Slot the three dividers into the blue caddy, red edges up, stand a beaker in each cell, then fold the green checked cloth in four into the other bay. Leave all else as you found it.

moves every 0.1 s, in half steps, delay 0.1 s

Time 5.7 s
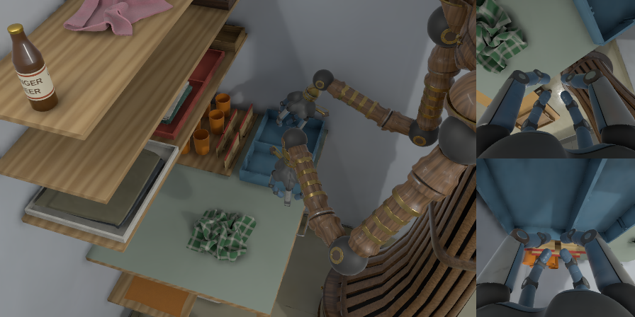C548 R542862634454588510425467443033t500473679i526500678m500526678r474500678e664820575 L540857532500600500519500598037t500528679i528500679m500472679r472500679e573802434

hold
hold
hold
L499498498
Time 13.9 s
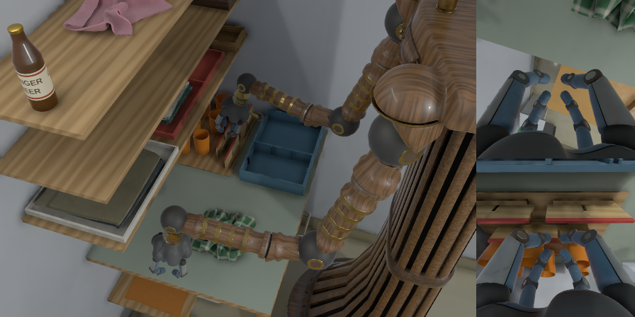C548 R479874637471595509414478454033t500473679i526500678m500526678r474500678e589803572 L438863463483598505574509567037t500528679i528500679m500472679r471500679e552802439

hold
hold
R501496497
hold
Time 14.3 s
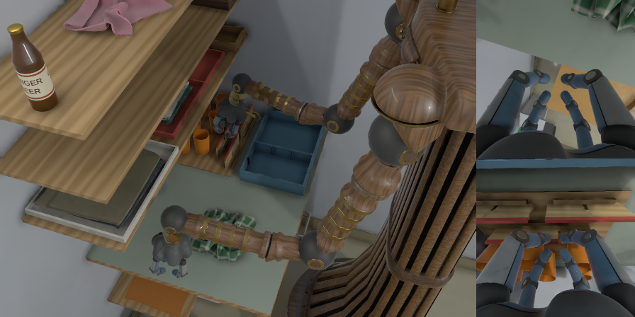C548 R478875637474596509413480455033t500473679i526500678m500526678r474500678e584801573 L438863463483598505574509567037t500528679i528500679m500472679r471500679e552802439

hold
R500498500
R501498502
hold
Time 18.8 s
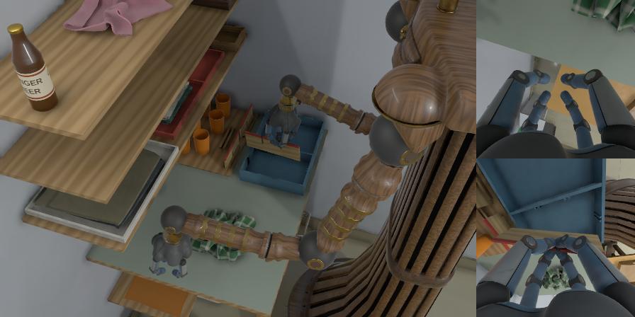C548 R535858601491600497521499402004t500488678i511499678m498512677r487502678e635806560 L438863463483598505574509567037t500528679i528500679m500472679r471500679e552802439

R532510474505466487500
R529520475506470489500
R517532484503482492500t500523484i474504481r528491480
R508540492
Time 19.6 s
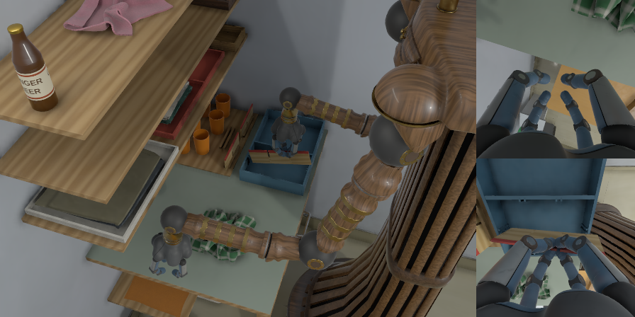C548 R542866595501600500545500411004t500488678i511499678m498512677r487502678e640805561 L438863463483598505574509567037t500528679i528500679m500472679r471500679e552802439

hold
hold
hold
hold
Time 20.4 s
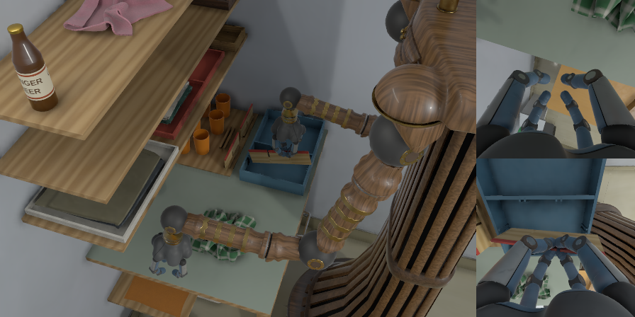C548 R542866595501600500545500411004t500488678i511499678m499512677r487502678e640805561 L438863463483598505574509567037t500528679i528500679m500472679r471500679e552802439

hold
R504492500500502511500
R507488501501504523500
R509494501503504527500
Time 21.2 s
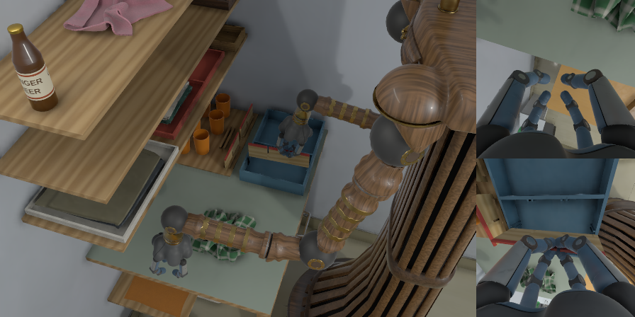C548 R542866595478598504541513410004t500488678i511499678m499512677r487502678e655801559 L438863463483598505574509567037t500528679i528500679m500472679r471500679e552802439

R502500499502500504500
R502498499
Rt501524483i477506485m509476484r527487481
hold
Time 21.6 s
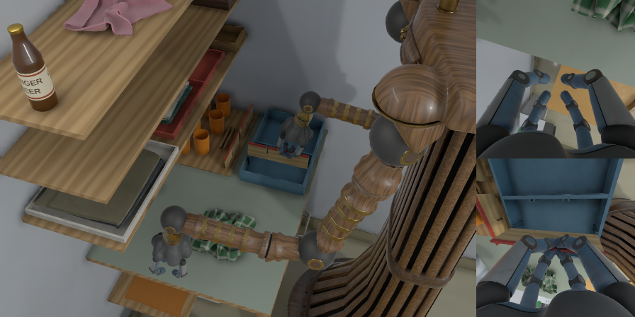C548 R542867595476597505541515410004t500489677i511499678m499512677r487502678e658799559 L438863463483598505574509567037t500528679i528500679m500472679r471500679e551802439

hold
Ri476506484
R504500500
Rt501525482
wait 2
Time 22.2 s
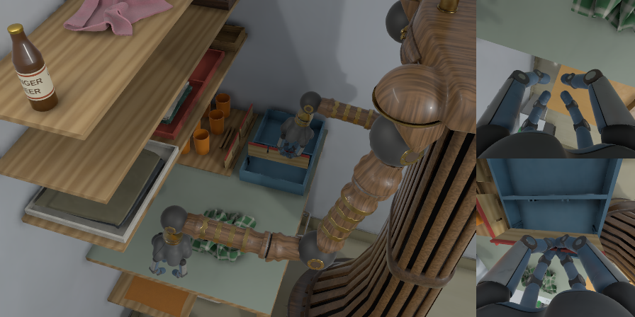C548 R542867595476597505541515410004t500489677i511499678m499512677r487502678e659799559 L438863463483598505574509567037t500528679i528500679m500472679r471500679e551802439

R501500497498502501500
R499502498t501525482i477507484r526486481
R500506500499502498500
R500512500
R502518499
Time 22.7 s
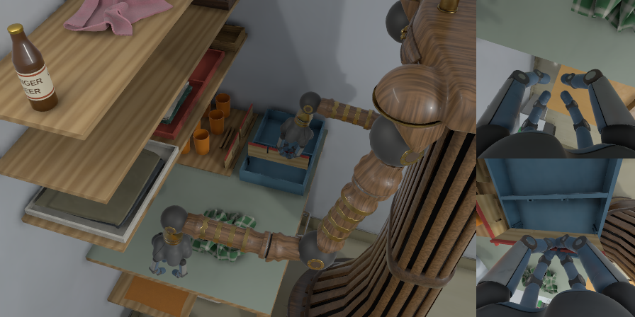C548 R542867595476597504540514409004t500489677i511499678m499512677r487502678e658799559 L438863463483598505574509567037t500528679i528500679m500472679r471500679e551802439

R502522499
R502528499t501525481i478507485m510476484r526485481
R502534499
R502536499
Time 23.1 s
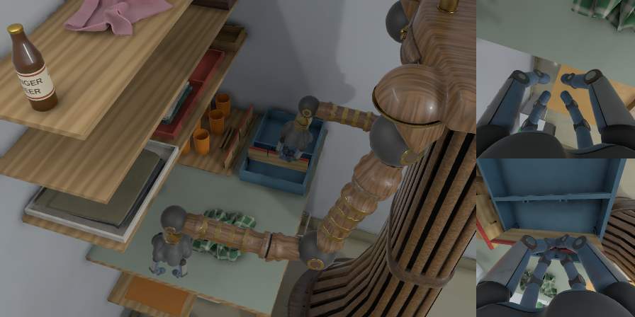C548 R542873595477597504540513409004t500489677i511499678m499512677r487502678e657800559 L438863463483598505574509567037t500528679i528500679m500472679r471500679e551802439

R502534499
R502526499
R502516499
hold
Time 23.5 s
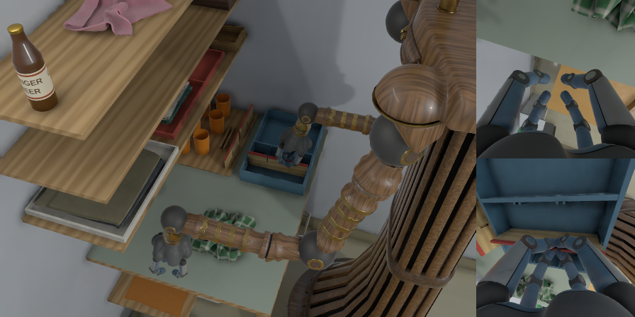C548 R542881595477597504540513409004t500489677i511499678m499512677r487502678e657800559 L438863463483598505574509567037t500528679i528500679m500472679r471500679e551802439

R502500499
Rt501526481i479508486m510477484r526484481
hold
Rt501520487i484504490m508482489r521492486
Rt500507496i494502497m503494497r507496496
Rt500499500i501500500m500501500r499500500
Rt500499500i501500500m500501500
Rt500499499i502501499m501501499r499499499
Rt500498499i502501499m501502499r498499499
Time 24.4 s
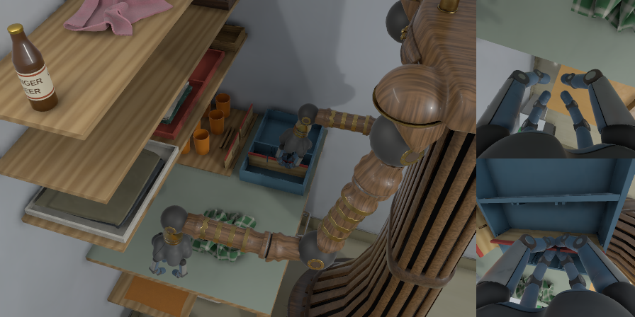C548 R542882595477597504540514409009t500486678i513498678m498515678r485503678e657800559 L438863463483598505574509567037t500528679i528500679m500472679r471500679e551802439

Rt500495500i508501500m501506500r494499500
Rt500488501i514502501m502512501r488498501
Rt500489501i514502501
R503498501t500494501i507501501m501506501r494498501
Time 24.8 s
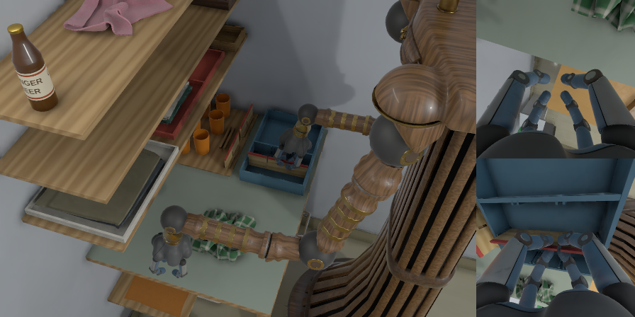C548 R542882595477597504540514409025t500477678i523500678m500522678r477501678e657800559 L438863463483598505574509567037t500528679i528500679m500472679r471500679e551802439

hold
R502498499
R502496499i499500500r501500500
R502486499
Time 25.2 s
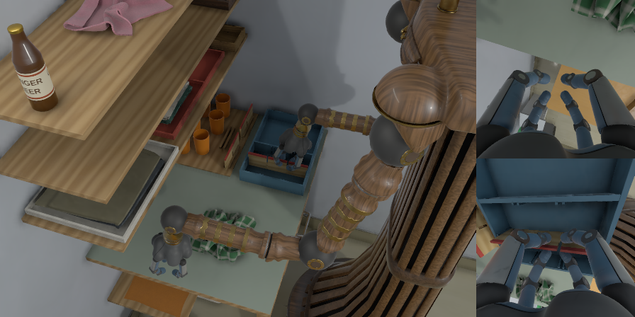C548 R542882595476597504540514409033t500474679i527500679m500526678r473500679e657800559 L438863463483598505574509567037t500528679i528500679m500472679r471500679e551802439

R500474500
R496452502498506501500
R492436506496514502500
R482448510494524502500
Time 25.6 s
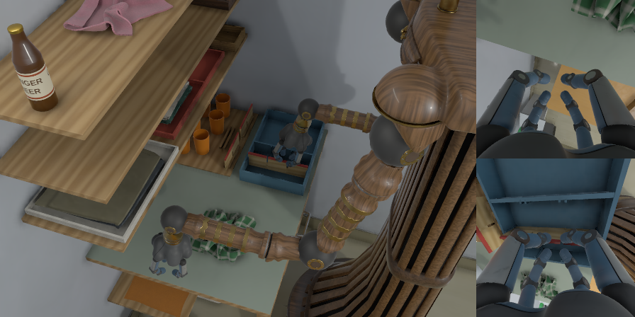C548 R542876595476597504538513409033t500474679i526500679m500526678r474500679e657800559 L438863463483598505574509567037t500528679i528500679m500472679r471500679e551802439

R472468511493532503500
R470482512492536501500
R471488514492536501500
R471488514492536501500
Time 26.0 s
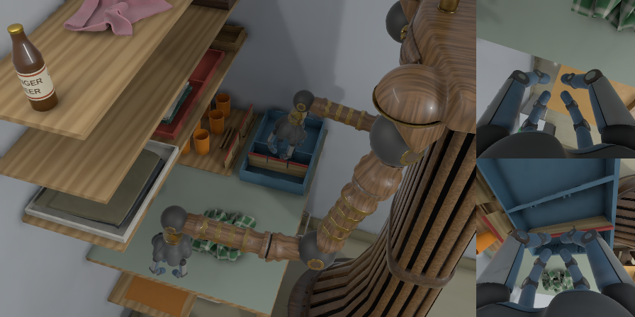C548 R535867598476597505513508401033t500474679i526500679m500526678r474500679e651802557 L438863463483598505574509567037t500528679i528500679m500472679r471500679e551802439

R470488512491538504500
R470488512491538504500
R473488513493536503500
R473488513493536503500
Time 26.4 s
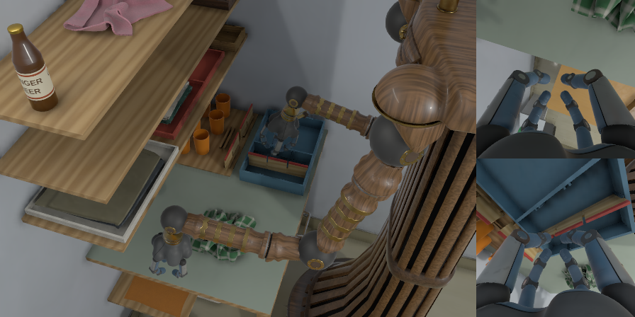C548 R528864601475597505484501401033t500474679i526500679m500526678r474500679e643804556 L438863463483598505574509567037t500528679i528500679m500472679r471500679e552802439

R473488513492536501500
R471488514492536501500
R470488512493536503500
R472488511493536503500
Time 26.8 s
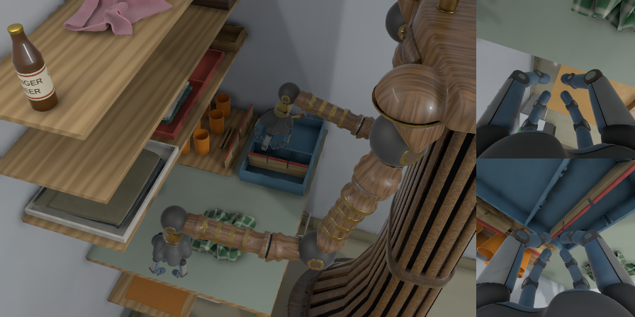C548 R522862604475597506457495410033t500474679i526500679m500526678r474500679e635806557 L438863463483598505574509567037t500528679i528500679m500472679r471500679e552802439

R472488511493536503500
R471488514493536503500
R469488515493536503500
R469488515490536502500
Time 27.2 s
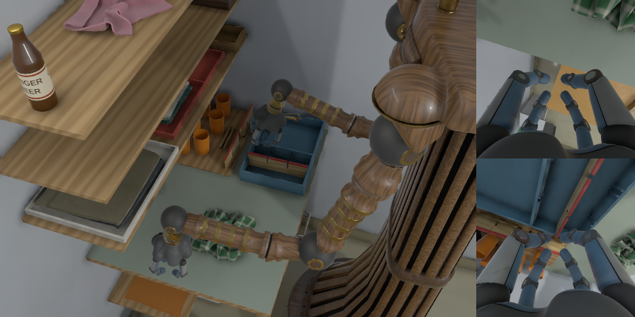C548 R516860607475597507436489424033t500474679i526500679m500526678r474500679e627807558 L438863463483598505574509567037t500528679i528500679m500472679r471500679e552802439

R465486515491536504500
R455488517493534503500
R442492522494532502500
R422498530496522500500
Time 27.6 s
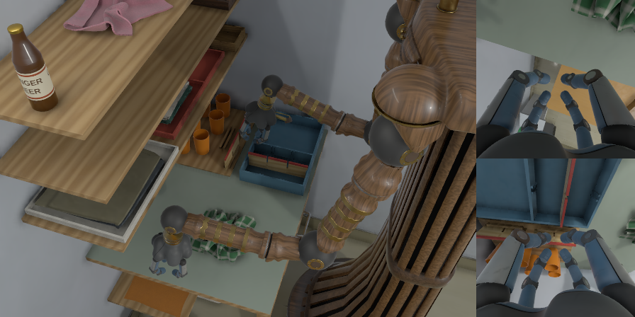C548 R505858611475597508417483448033t500474679i526500679m500526678r474500679e618807561 L438863463483598505574509567037t500528679i528500679m500472679r471500679e552802439

R412512532497510497500
R430544525495504489500
R458574513495500483500
R475568508495500483500
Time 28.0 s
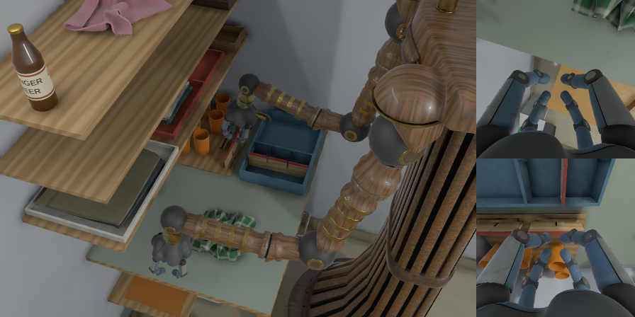C548 R490862617480598506412485455033t500474679i526500679m500526678r474500679e598805567 L438863463483598505574509567037t500528679i528500679m500472679r471500679e552802439

R485546506495500489500
R494522502498500494500
R500506500
hold
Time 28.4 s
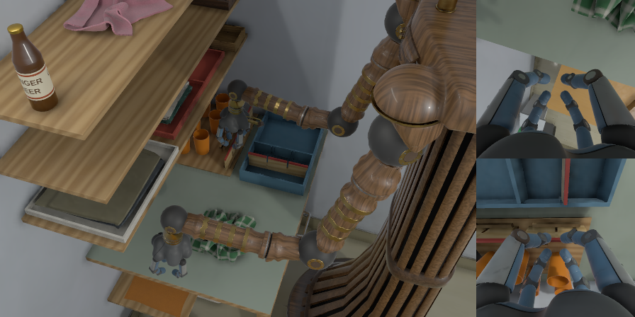C548 R486874618490599503411493456033t500474679i526500679m500526678r474500679e587803571 L438863463483598505574509567037t500528679i528500679m500472679r471500679e552802439

hold
R502514499t500503500i498500500m500498500r502500500
R500528500t500505500i495500500m500496500r505500500
R500530500503498501500t500505500
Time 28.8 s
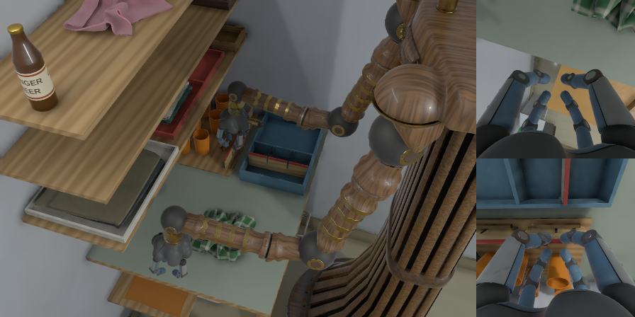C548 R486876618490599503411493456030t500476679i526500679m500525679r475500679e587803571 L438863463483598505574509567037t500528679i528500679m500472679r471500679e552802439

R502524499t500505500i495500500m500496500r505500500
R506512498t500505500i495500500m500496500r505500500
R507502497t500505500i495500500m500496500r505500500
R509498496t500506500i495500500m500495500r505500500
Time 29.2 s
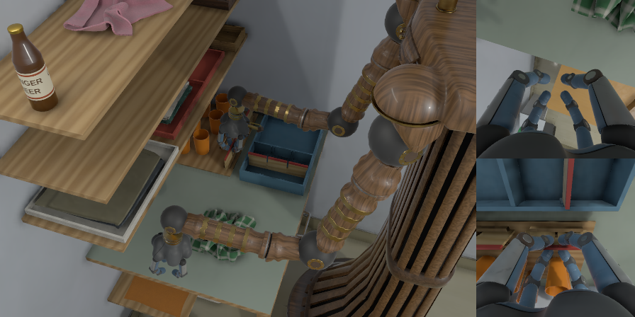C548 R486881618490599504411493455020t500481679i520500679m500521679r480500679e587803570 L438863463483598505574509567037t500528679i528500679m500472679r471500679e552802439

R509498496t500506500i495500500m500495500r506500500
Rt500501500i494500500m500495500r501500500
Rt500499499i494500500m500500499
Rt500507496i493500496m500493496r509499495
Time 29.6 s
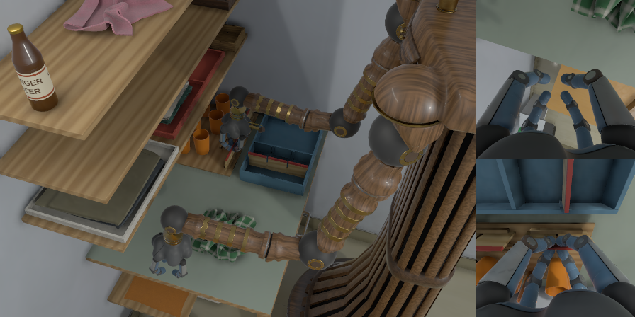C548 R487881617490599504411493455012t500485680i515500680m499517680r483501680e589803570 L438863463483598505574509567037t500528679i528500679m500472679r471500679e552802439

R503496501t500516492i483501489m501482489r522499488
R503478501t500523487i473501480m501471481r532499479
R504454498499500503500t500522486i472501479m503470480r532497478
R511432495502500510500r531495478
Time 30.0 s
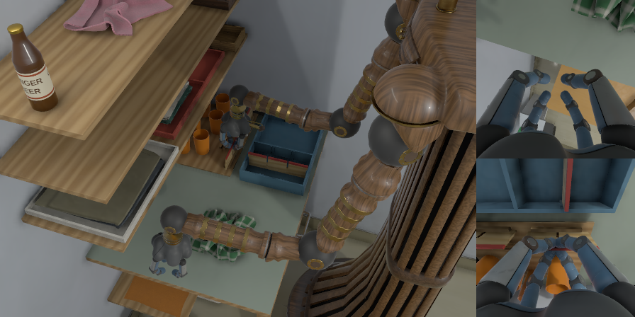C548 R487878617489599504411492455005t500489678i511500678m498514677r487503678e589803570 L438863463483598505574509567037t500528679i528500679m500472679r471500679e552802439

R521418493505500517500m504472481
R534418488506500519500i474502481r530494479
R548430485504500516500
R569460478503500507500
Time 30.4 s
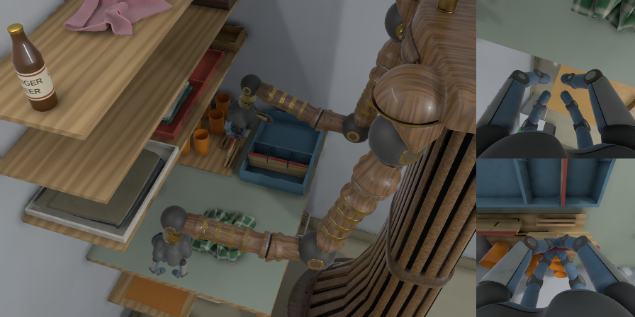C548 R492860616477597508413483454005t500489678i511499677m498514677r487503678e600806566 L438863463483598506574509567037t500528679i528500679m500472679r471500679e552802439

R584486472500500500500
R587498464495500489500t499520487i474503481r530493479
R581500460493500477500
R574500459490500472500
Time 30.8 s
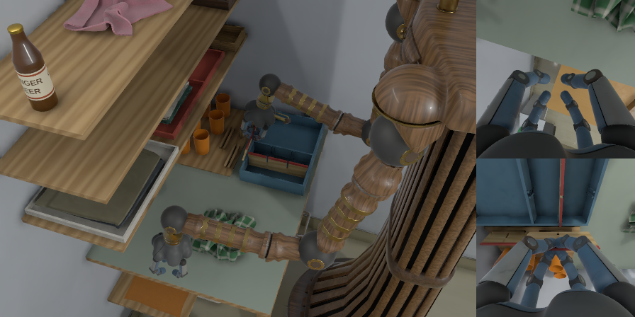C548 R510857609481598507412486455005t500489678i511499677m498514677r487503678e616807561 L438863463483598505574509567037t500528679i528500679m500472679r471500679e552802439

R566502462490500470500t499520486m505473481r530492478
R547514472493500477500
R524524484495500487500
R512518493t499520487i474504481r530491479
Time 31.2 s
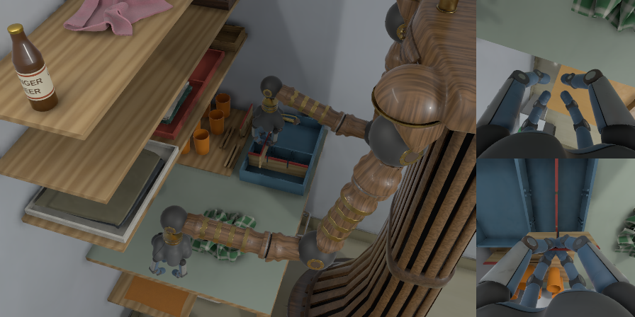C548 R521858602497600502411498455005t500489678i511499677m498514677r487503678e618807560 L438863463483598505574509567037t500528679i528500679m500472679r471500679e552802439

hold
R502500499499498498500
Rt499520487i474505481m506473482r530490479
Rt499520487
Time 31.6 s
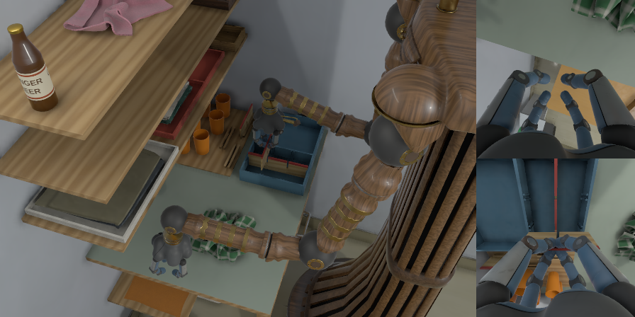C548 R523860601500600500411500455005t500489678i511499677m498513677r487503678e618807560 L438863463483598505574509567037t500528679i528500679m500472679r471500679e552802439

R503500501500502500500t499520486m506473481r530489478
R505504502506504500500t499520486m507473481
R508508503511506500500t499520486
Rt498520487i474506480
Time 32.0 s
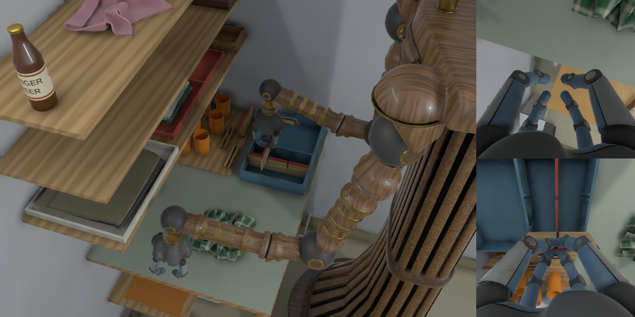C548 R523861602500600503410502456005t500489678i511499677m498513677r487503678e618807560 L438863463483598505574509567037t500528679i528500679m500472679r471500679e552802439

R504500500t498520487r530488478
Rt498520487
Rt498520487i474506481
Rt498521487m508473482
Rt498521487i474507481r531487478
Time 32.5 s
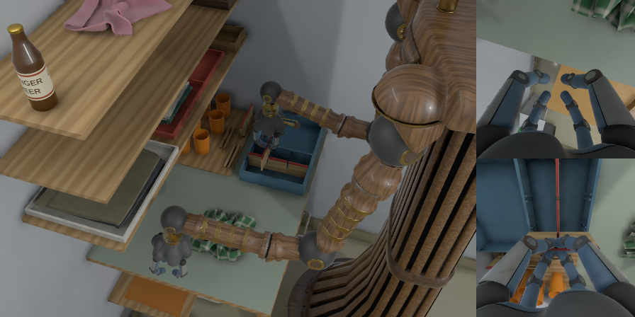C548 R524862602500600505410502458005t500489678i511499677m498513677r487502678e619807560 L438863463483598505574509567037t500528679i528500679m500472679r471500679e552802439

R502500499501500502500t498521487
R502506499t498521487
R502510499t498521486
Rt498521486r531486477
Rt498521486m509473481
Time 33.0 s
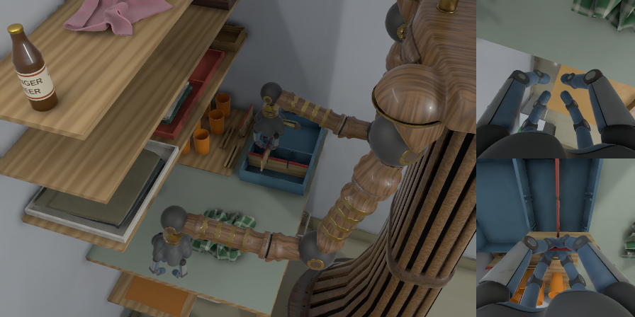C548 R523863602499600505409502458005t500489678i511499677m498513677r487502678e620807560 L438863463483598505574509567037t500528679i528500679m500472679r471500679e552802439

R503498501t498521486i474508481
Rt498521486
R503500501t498521486r531485477
R503508501498498501500t498521486
R505516502497498499500t498521486
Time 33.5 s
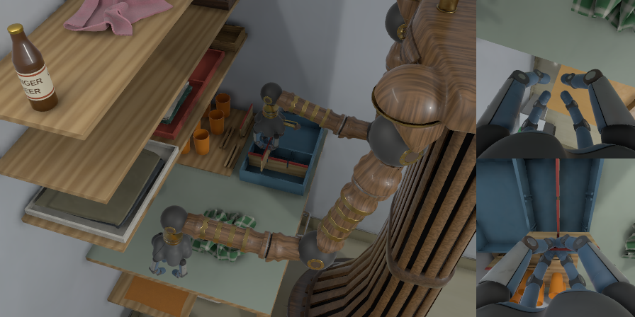C548 R524864602499600505409502458005t500489678i511499677m498513677r487502678e620807560 L438863463483598505574509567037t500528679i528500679m500472679r471500679e552802439

R503516503t498521486m510474482
R501514502t497521486i474509481
R503508501t497521486r531484477
R503502501t497521486
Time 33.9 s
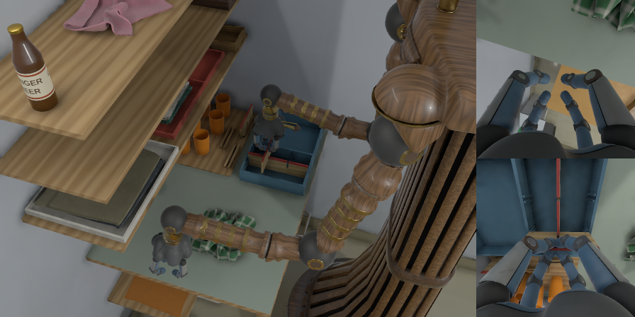C548 R524867603500600504410502457005t500489678i511499677m498513677r487502678e620807560 L438863463483598505574509567037t500528679i528500679m500472679r471500679e552802439

R503506501t497521486
R502510499502500499500t497521486
R501514497504500498500t497521486
R501514497t497521486r531483476
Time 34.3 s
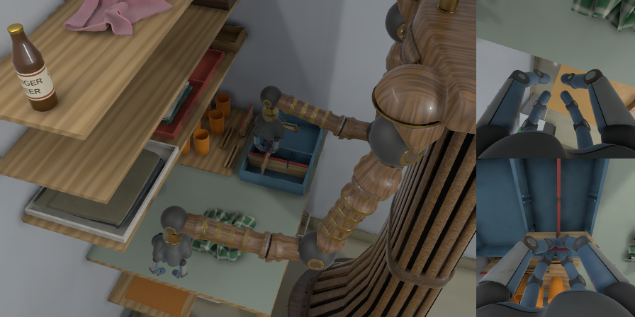C548 R524868602500600505410502457005t500489678i511499677m498513677r487502678e620807560 L438863463483598506574509567037t500528679i528500679m500472679r471500679e552802439

R503514497t497521486i473510480m510474481
R504512498t497521486r531483477
R503512501t497521486m511473481
R503512503t497521486
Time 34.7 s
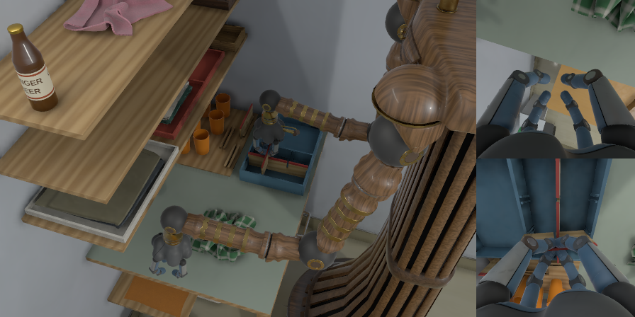C548 R524871602501600507410504457005t500489678i511500677m498514677r487502678e620807559 L438863463483598506574509567037t500528679i528500679m500472679r471500679e552802439

Rt497520486
Rt497520486
R503510501t497520487
Rt497520487
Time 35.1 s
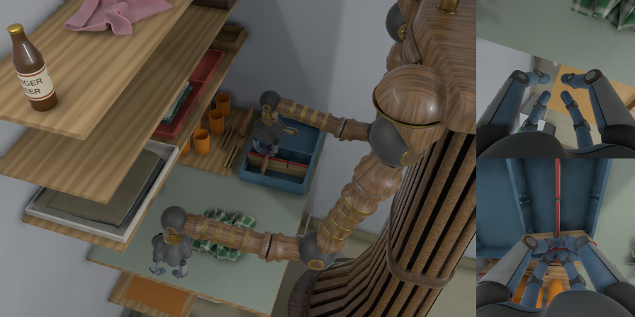C548 R524872602501600507410504457005t500489678i511500677m498514677r487502678e620807559 L438863463483598506574509567037t500528679i528500679m500472679r471500679e552802439

R505508502t497520487
R506502504493504503500t497520487m512473481
R505496507487510505500t497520487i473511480
Rt497520487
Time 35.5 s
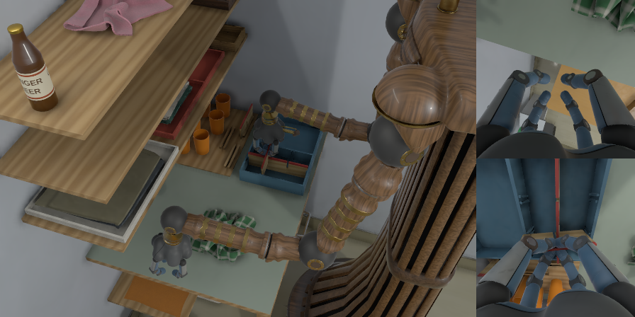C548 R523871602500600506410503457005t500489678i511500677m498513677r487502678e620807559 L438863463483598506574509567037t500528679i528500679m500472679r471500679e551802439

R505502502t497520487
R504508500t497520487
R504510500t497520487
Rt497520487r530482478
